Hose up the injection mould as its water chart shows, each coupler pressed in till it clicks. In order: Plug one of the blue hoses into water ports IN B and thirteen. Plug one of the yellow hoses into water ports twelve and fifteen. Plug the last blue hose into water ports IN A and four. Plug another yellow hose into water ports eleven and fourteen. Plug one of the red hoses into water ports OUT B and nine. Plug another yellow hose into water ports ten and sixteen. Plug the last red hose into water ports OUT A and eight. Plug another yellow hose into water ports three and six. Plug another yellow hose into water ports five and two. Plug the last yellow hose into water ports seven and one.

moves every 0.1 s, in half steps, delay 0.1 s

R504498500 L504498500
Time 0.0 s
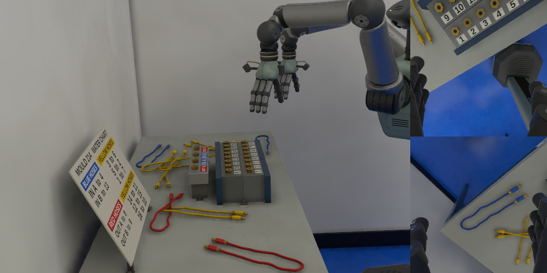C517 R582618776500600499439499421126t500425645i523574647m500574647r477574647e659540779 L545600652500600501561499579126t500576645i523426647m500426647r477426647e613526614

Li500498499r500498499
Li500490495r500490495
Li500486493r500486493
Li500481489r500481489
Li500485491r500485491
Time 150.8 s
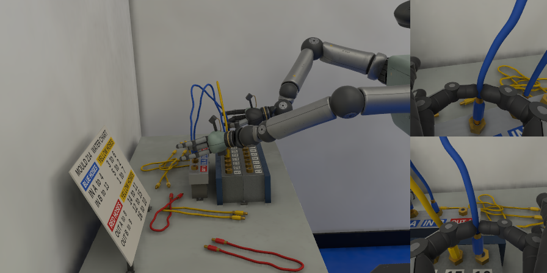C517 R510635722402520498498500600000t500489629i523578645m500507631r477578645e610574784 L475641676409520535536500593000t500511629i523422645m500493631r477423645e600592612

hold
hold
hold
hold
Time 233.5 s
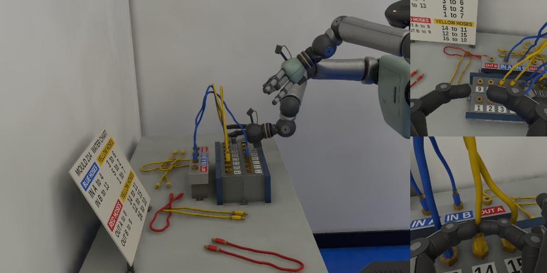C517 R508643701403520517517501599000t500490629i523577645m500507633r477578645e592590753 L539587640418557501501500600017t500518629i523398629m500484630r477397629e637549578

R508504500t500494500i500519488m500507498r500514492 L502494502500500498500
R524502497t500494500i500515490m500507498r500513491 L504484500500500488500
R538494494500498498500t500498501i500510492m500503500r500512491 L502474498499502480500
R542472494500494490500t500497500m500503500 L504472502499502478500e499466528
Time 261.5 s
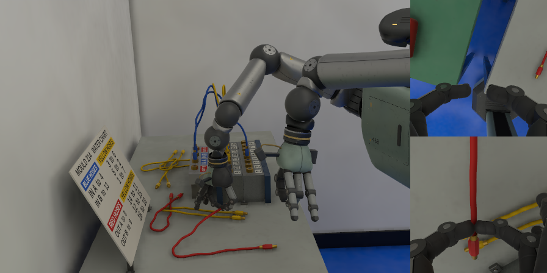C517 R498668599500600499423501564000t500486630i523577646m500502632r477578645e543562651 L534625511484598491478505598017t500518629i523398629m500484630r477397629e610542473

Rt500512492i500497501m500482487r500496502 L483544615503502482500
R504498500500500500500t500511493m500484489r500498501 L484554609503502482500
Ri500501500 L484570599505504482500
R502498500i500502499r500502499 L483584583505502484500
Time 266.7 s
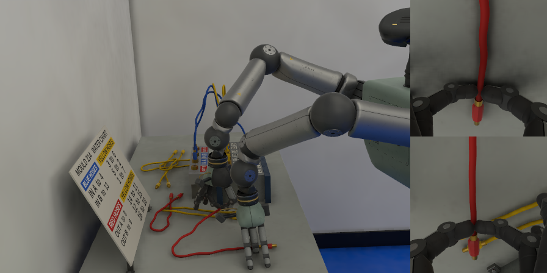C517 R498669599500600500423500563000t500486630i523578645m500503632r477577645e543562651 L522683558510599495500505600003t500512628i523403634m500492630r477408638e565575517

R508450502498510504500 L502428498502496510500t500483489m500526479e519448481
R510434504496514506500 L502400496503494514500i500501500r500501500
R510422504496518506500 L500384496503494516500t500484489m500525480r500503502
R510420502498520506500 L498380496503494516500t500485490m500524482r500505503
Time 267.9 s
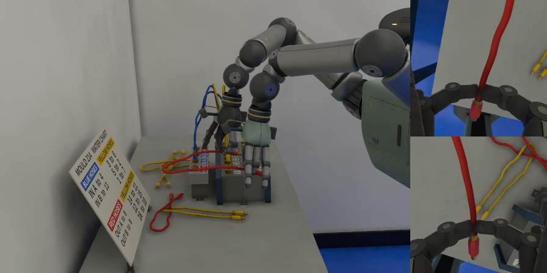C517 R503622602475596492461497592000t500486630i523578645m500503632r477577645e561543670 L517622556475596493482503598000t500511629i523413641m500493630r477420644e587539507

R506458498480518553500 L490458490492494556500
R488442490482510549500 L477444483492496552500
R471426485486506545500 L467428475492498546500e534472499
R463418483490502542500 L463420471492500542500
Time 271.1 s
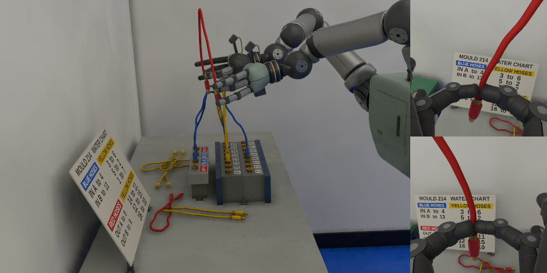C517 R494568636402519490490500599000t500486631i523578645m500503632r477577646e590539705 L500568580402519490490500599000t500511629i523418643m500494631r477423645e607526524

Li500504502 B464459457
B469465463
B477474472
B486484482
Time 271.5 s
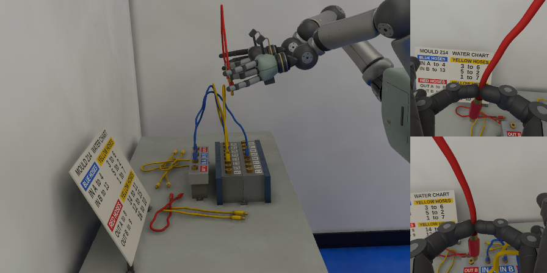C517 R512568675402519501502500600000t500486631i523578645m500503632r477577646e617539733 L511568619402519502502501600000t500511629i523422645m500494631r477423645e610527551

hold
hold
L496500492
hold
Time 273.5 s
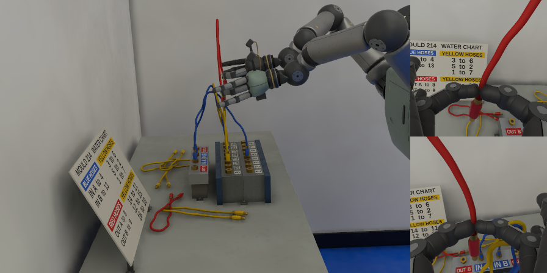C517 R506579673403521513513500599000t500486631i523578645m500503632r477577646e613538727 L501583617402520508509501600000t500511629i523422645m500494631r477423645e604534550

R448568456500518498500 L432596459500510500500t500486491m500521485e441602424
R448570456500518500500t500512492m500482487 L430596457500510500500t500485490m500523482e447614424
R446572460500518500500t500514490m500480484r500501499 L428596457500510500500t500483488m500525479e457614436
R446574462500518502500t500516489m500477482 L428596461500512500500t500482487m500527477e469594463
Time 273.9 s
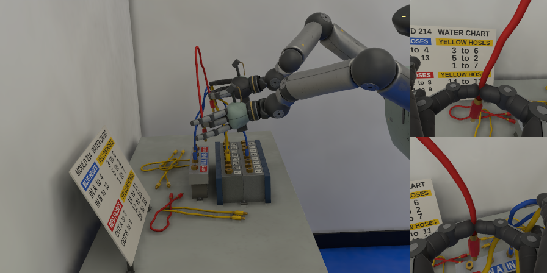C517 R494594664406522526526499597000t500486631i523578645m500503632r477577646e598543704 L486604608403521515515500599000t500510629i523422645m500494631r477422645e593554536

R451576472498516502500t500518488m500475479 L437586470502510502500e474568489
R457580486498512502500t500519486m500473476 L445572480500508502500e472566499
R466576497t500521484m500471473 L454558494e472560509
R470578507498504502500 L462550500e475552517
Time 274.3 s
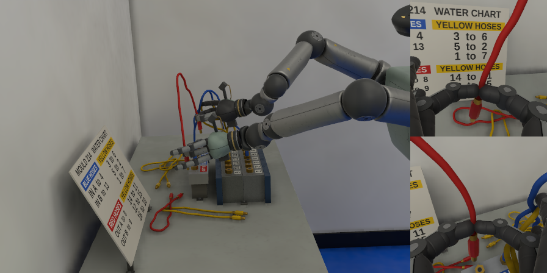C517 R482611658409521535536499593000t500486631i523576646m500502632r477578645e587557686 L472623602404521520521500598000t500510629i523422645m500494631r477422645e587570531

R472576511 L468540507e477538525
R475576515e472572509 L472538509502502500500t500485489i500502500m500523482r500501500e477532529
R479570515r500499501e475574525 L476532509t500489492i500504501m500519487r500503501
R483560519e483560519 L480526509t500491495m500515491
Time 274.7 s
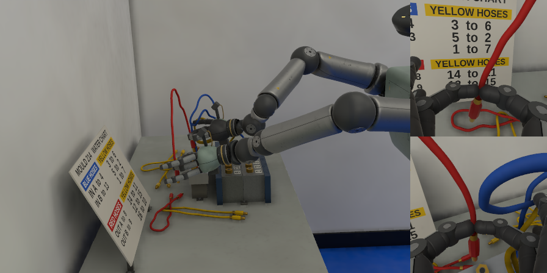C517 R476627659409521537537499593000t500487631i523574647m500502632r477579644e581570683 L465632602405521521522499598000t500510629i523424646m500494631r477423646e582579535

R489538514 L488516504t500491494i500500501
R496516508 L498506502i500498500m500515490r500499500
Li500498499r500499499
Lr500499499
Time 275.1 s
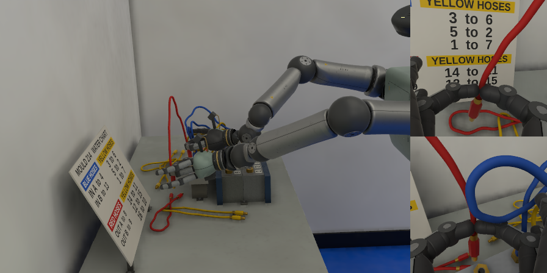C517 R473634660409521537537499593000t500487631i523576646m500502632r477577646e579578684 L462636603405521522522499598000t500510630i523424646m500494632r477424646e580582538

hold
hold
Lr500499500
L500496506
hold
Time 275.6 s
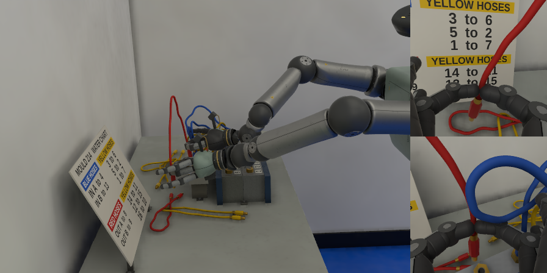C517 R473634660409521537537499593000t500487631i523576646m500502632r477577646e579578684 L462635603405521522522499598000t500510630i523423645m500494632r477423645e580582538

hold
hold
L502498502
R504500508
R510504510
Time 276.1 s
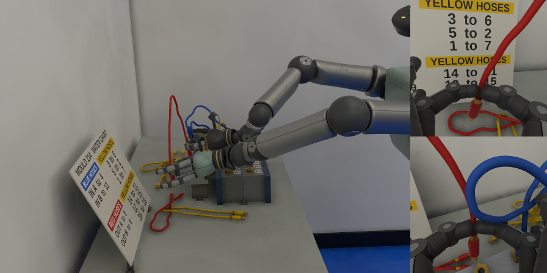C517 R473634660409521537537499593000t500487631i523577646m500502632r477577646e579578684 L462635604405521522522499598000t500510630i523423645m500494632r477422645e580582538

R518512511
R520516511
R516516511
R508514510
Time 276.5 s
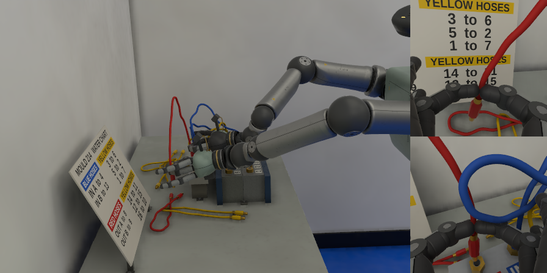C517 R476636661409521537537499593000t500487631i523577646m500502632r477576646e579579685 L462635604405521522522499598000t500510630i523423645m500494631r477422645e580582538

R502514510
R498512508
R498510506
R498510506
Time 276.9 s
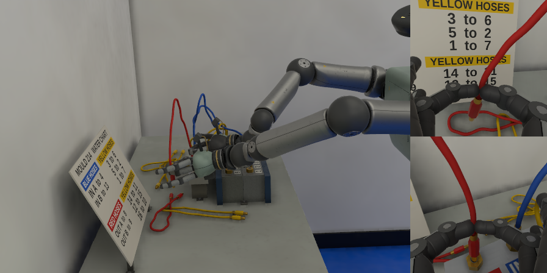C517 R476640662409521537538499593000t500487631i523577646m500502632r477576646e578580686 L462635604405521522522499598000t500510630i523423645m500494631r477422645e580582538

R498510508
R500510508
hold
hold
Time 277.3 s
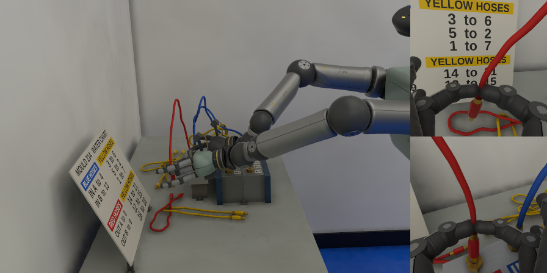C517 R475641662409521537538499593000t500487631i523577646m500502632r477576646e578582685 L462635604405521522522499598000t500510630i523423645m500494631r477422645e580582538

R506508502
R510510498
R514512495
R514514497
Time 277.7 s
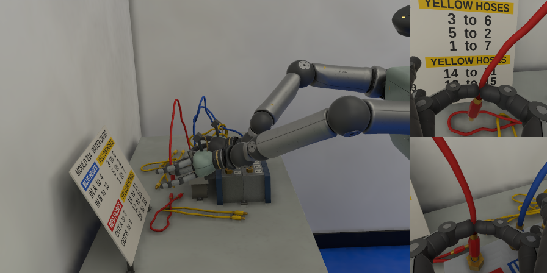C517 R476641661409521537538500593000t500487631i523577646m500502632r477576646e578582685 L462635604405521522522499598000t500510630i523423645m500494631r477422645e580582538

R510512500
hold
hold
hold
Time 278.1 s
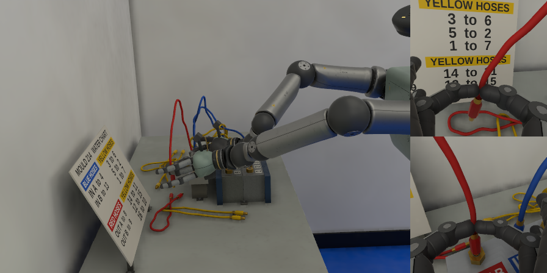C517 R477642661409520537537500593000t500487631i523577646m500503632r477576646e578582684 L462635604405521522522499598000t500510630i523423645m500494631r477422645e580582538

R506514502
R508522500
R508528502
R508534504
R506540504
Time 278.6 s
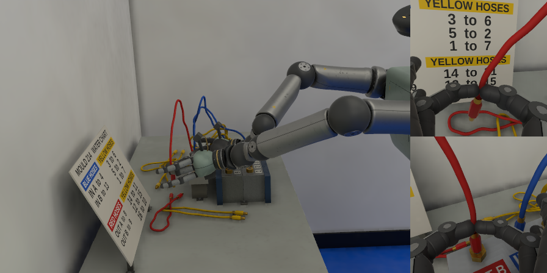C517 R477643660409520537537500593000t500487631i523577646m500503632r477576646e578584684 L462635604405521522522499598000t500510630i523423645m500494631r477422645e580582538

R504540504
R504538504
hold
hold
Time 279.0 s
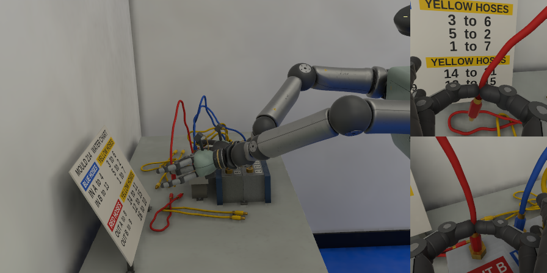C517 R477644660409519537538501593000t500487631i523577646m500503632r477576646e578585683 L462635604405521522522499598000t500510630i523423645m500494631r477422645e580582539

R504538506
hold
R504532504t500520485i500501499m500473475r500502499
R504516504t500514490i500509495m500483484r500510495
R504502506t500503496i500517490m500500495r500516491
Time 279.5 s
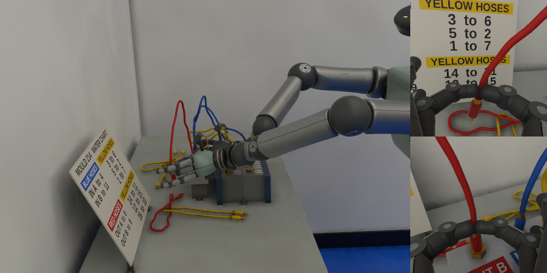C517 R477644660409520537538501593000t500487630i523578645m500503632r477577646e578585684 L462635604405521522522499598000t500510630i523423645m500494631r477422645e579582539

R504502506t500497499i500518489m500511499r500522486
R512504504t500496499i500518487m500511499r500520485
R528504497i500516487m500510500r500516487
R538496491t500499500i500512489m500503500r500512489
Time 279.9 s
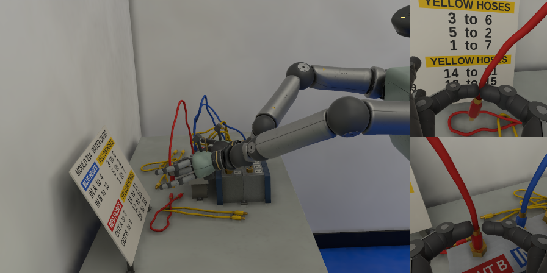C517 R478644659409521536537500593011t500484629i523598633m500513630r477598633e578584684 L461636604405521522522499598000t500510630i523423645m500494631r477422645e580582538

R541490478t500498500i500508492m500503500r500509491
R539488466m500501500
R538486456r500504496
R542486448i500503498
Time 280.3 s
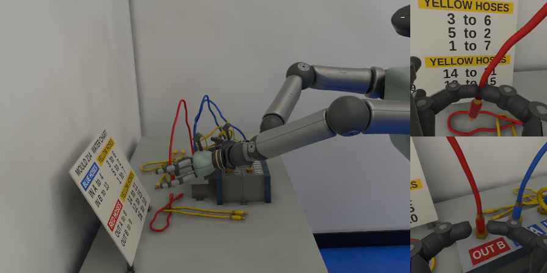C517 R485643654409521535536500593016t500483629i523605626m500516630r477603628e578584683 L461635604405521522522499598000t500510630i523423645m500494631r477422645e580582538

R546482440i500502498r500507494e508500438
R546476444500504498500i500501499e517470415
R542466450500506498500i500498503r500511490e526450411
R536452461500508494500i500497503r500512488e529446431
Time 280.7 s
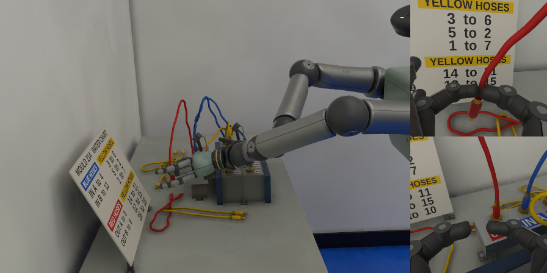C517 R493640643408521533534500594017t500482629i523606625m500516630r477598633e580580674 L462635604405521522522499598000t500510630i523423645m500494631r477422645e580582538

R531436471498508490500i500496504r500513487e528442461
R523424481495506486500i500498502e528436487
R518420489495504486500e532428497
R514422495495502486500r500505495e538424496
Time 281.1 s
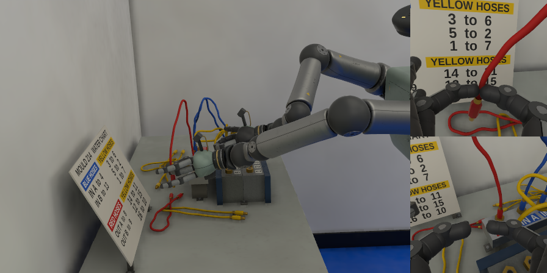C517 R499626637411529535536500593017t500482629i523602630m500516630r477606626e586566665 L462635604405521522522499598000t500510630i523423645m500494631r477422645e580582538

R514422493495500486500i500501499r500504496e538432500
R514426493495500486500r500499501e530448507
R512440496496502488500r500494506e526460503
R508456498496502492500r500494506e522470495
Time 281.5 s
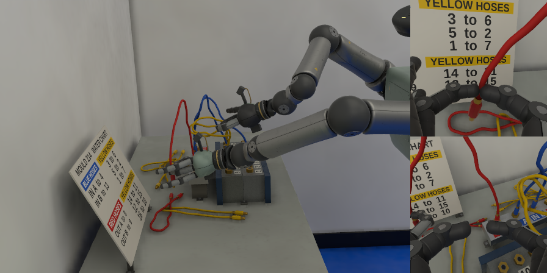C517 R501610635414538534537499593017t500482629i523602630m500516630r477608624e594551666 L462635604405521522522499598000t500510630i523423645m500494631r477422645e580582538

R504478500e512486496
Rr500501499
hold
hold
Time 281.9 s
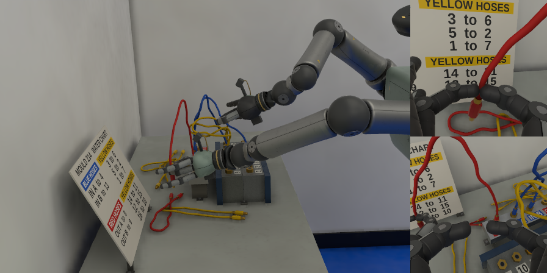C517 R502606635415541534537500593017t500482629i523602630m500516630r477601631e597546666 L462635604405521522522499598000t500510630i523423645m500494631r477422645e580582538

Rr500502498
hold
R504498504
R504498506
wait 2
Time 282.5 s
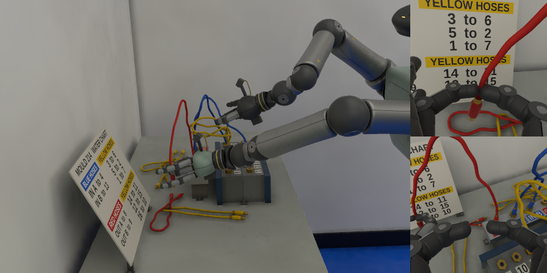C517 R502606635415541534537500593017t500482629i523602630m500516630r477601631e597546666 L462635604405521522522499598000t500510630i523423645m500494631r477422645e580582538

R504494504
R508472512498498498500
R515446521496496494500
R519420531494494490500e542442548
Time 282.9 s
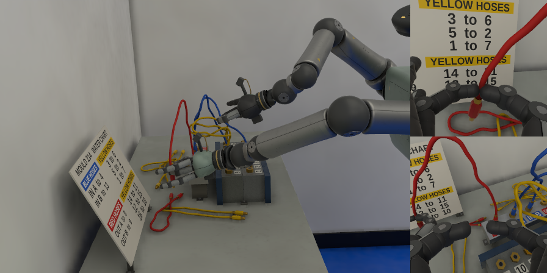C517 R502604636415542533537500593017t500482629i523602630m500516630r477601631e598544668 L462635604405521522522499598000t500510630i523423645m500494631r477422645e580582538

R524402539494492488500e554434558
R528394545494490488500e549444574
R528398555491488486500e543456586
R525414577494488488500
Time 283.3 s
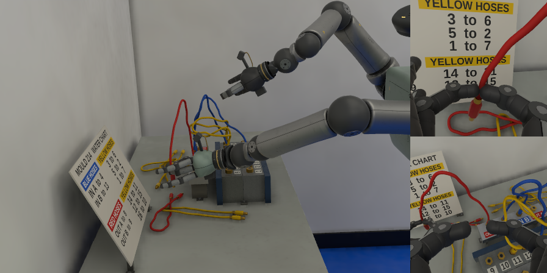C517 R507585643417549526531501595017t500482629i523602630m500516630r477601631e608531681 L462635604405521522522499598000t500510630i523423645m500494631r477422645e580582538

R524436597496488490500 L504498506
R520464611498488494500 L523492519
R519482619500486496500e529516629 L543486532
R519492623502486498500 L564478548
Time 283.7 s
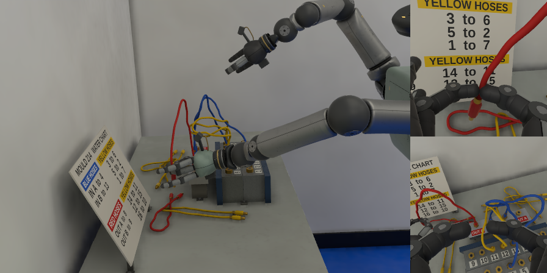C517 R511571662419556516522503598017t500482629i523602630m500516630r477601631e617526706 L463635605405521522522499598000t500510630i523423645m500494631r477422645e580581538

R519498623502488498500 L578476559
R519498621502488498500e534548613 L585474565500498500500t500490493i500499500m500516489
R517498617502488498500e528566611 L589474567t500488492m500519487
R514500610502490498500e528564593 L589474569t500486490m500521484
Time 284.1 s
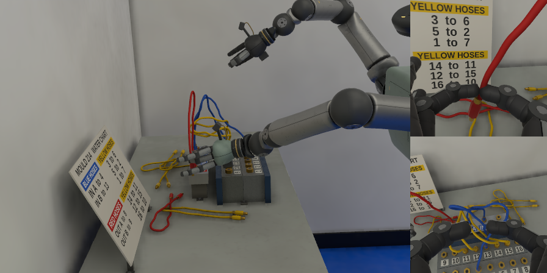C517 R515570689418557509511501599017t500482629i523602630m500516630r477601631e625534734 L479630617405521521522499598000t500510630i523423645m500494631r477422645e581577538

R512500598502490500500 L589474569t500484489m500524481
R511496574502492500500 L591474568500498500500t500483487m500526479
R510496550500496500500 L589476567t500481486m500528476
R507496524500498500500 L575488563
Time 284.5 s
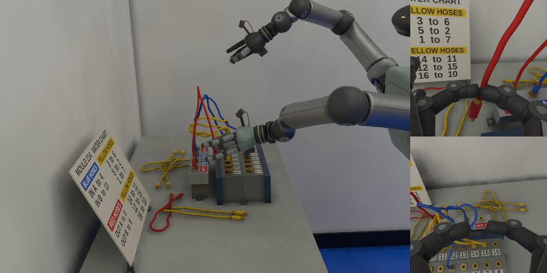C517 R516571710418558503504500600017t500482629i523602630m500516630r477601631e632546751 L498625633404521521521500598000t500510630i523422645m500494631r477422645e579578542

L552506558500498500500e474562557
L514530543
L481546525t500483487i500501500m500526479
L470544511t500485489m500522483r500501500
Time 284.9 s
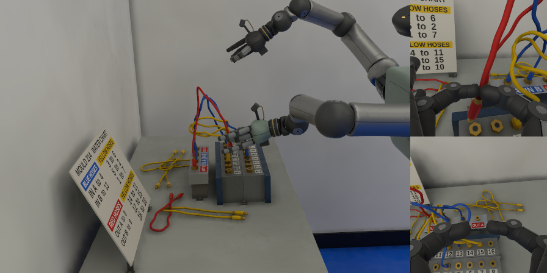C517 R517571713418558502503500600017t500482629i523602630m500516630r477601631e634547753 L508627645404521520520500598000t500510630i523422645m500494631r477422645e574588553

L476534505t500484488m500525480
L488516500t500482487m500527478
Lt500483487m500526478
Lt500486490i500502501m500522484r500502501
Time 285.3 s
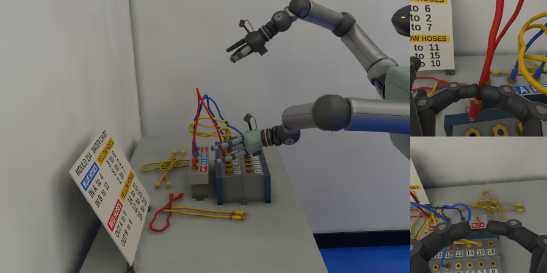C517 R517571713418558502503500600017t500482629i523602630m500516630r477601631e634547753 L502634647404521520520500598000t500510630i523423645m500494631r477424645e574585557

R502498498 Lt500489493i500504502m500517489r500503501
Lt500490494i500502501m500515490r500501501
Li500499500r500499500
R502498496 Li500498499
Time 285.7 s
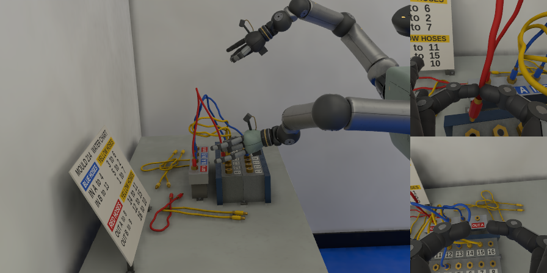C517 R517571713418558502503500600017t500482629i523602630m500516630r477601631e633547753 L502634647404521520520500598000t500510630i523426647m500494632r477425646e574585557

R502498494 L504498494i500498499r500498499
R502496494
hold
hold
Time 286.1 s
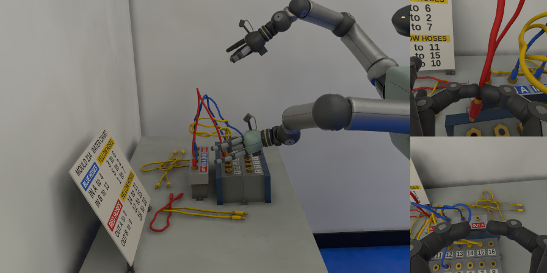C517 R517571713418558502503500600017t500482629i523602630m500516630r477601631e633547752 L503634647404521520520500598000t500510630i523424646m500494632r477423646e574584557

Li500499500
hold
L508500498
L518506499
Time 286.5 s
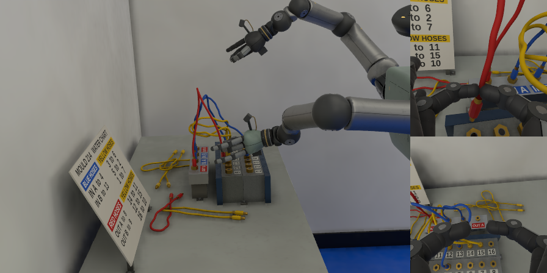C517 R517571713418558502503500600017t500482629i523602630m500516630r477601631e633547752 L503634647404521520520500598000t500510630i523422645m500494632r477423645e574584557

L524510499
L522510499
L518510499
L510512500
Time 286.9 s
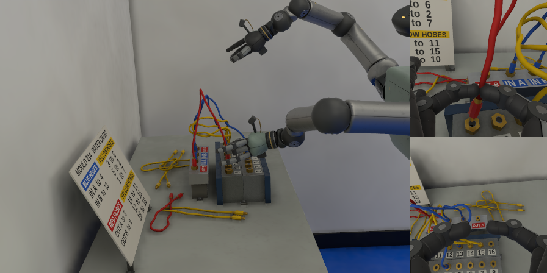C517 R517571713418558502503500600017t500482629i523602630m500516630r477601631e633547752 L507637647404521520520500598000t500510630i523422645m500494632r477423645e574587557

L500512500
L496510500
L498510498
L498510498
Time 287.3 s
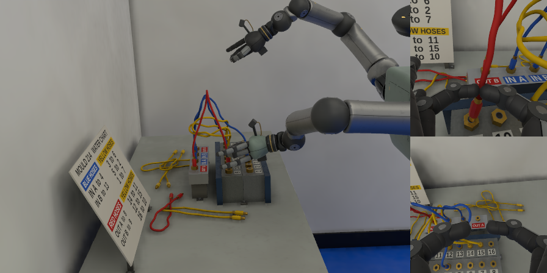C517 R517571713418558502503500600017t500482629i523602630m500516630r477601631e633547752 L507640647404521520520500598000t500510630i523422645m500494632r477423645e573587558

L498508498
L500510496t500489493m500516489
L502512492t500487491m500519486
L506514488t500486490m500522484
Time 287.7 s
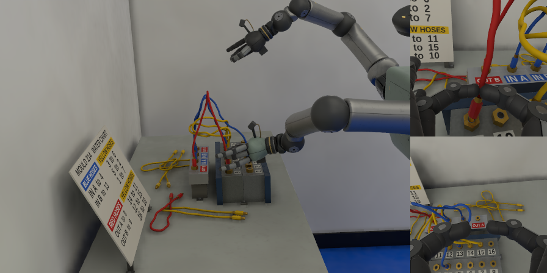C517 R517571713418558502503500600017t500482629i523602630m500516630r477601631e633547752 L506641647404521520520499598000t500510630i523422645m500494632r477423645e573586559

L508514488t500484488m500524481
Lt500482487m500526478
Lt500481485m500528475
Lm500528476
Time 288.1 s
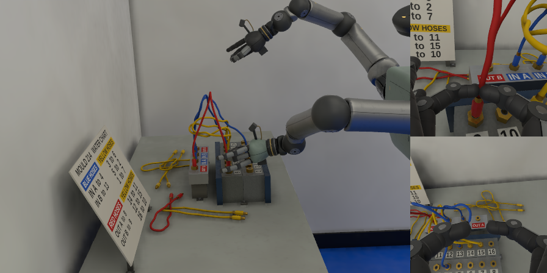C517 R517571713418558502503500600017t500482629i523602630m500516630r477601631e633547752 L507642646404521520520499598000t500510630i523422645m500494631r477423645e574586558

hold
L504508496
L504514494
L504520494
L504526496
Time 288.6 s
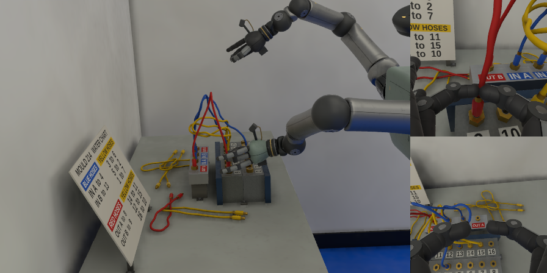C517 R517571713418558502503500600017t500482629i523602630m500516630r477601631e633547752 L507643645404520520520499598000t500510630i523422645m500494631r477423645e574586558

L504530498
L504534498
L502532498
hold
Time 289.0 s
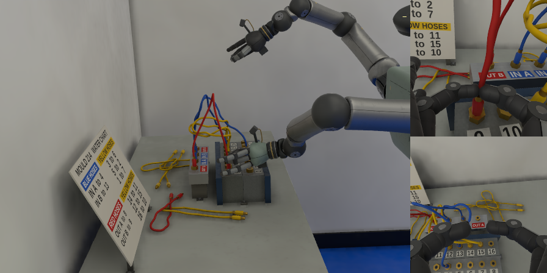C517 R517570713418557502503500600017t500482629i523602630m500516630r477601631e633547752 L507644645404520520520499598000t500510629i523422645m500494631r477423645e573585560

hold
hold
L502516496t500483487i500499499m500527478r500498499
L504502496t500490492i500490495m500517487r500490495
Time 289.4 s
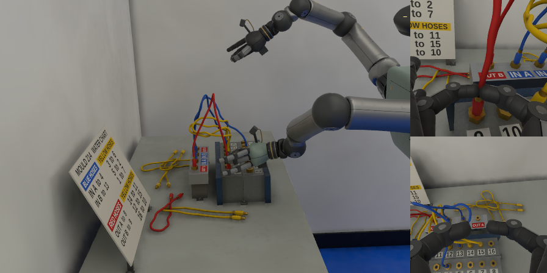C517 R517570713418557502503500600017t500482629i523602630m500516630r477601631e633547752 L507644645404520520520499598000t500510629i523422645m500494631r477423645e573585560

L502500498t500501497i500486492m500500496r500483490
R502498496498502500500 L506504498t500506499i500483490m500492499r500479487
R506498494488508500500 L524502493t500506500i500487491m500491500r500484489
R506502492476516499500 L539496484498502500500t500502501i500489491m500496501r500491493
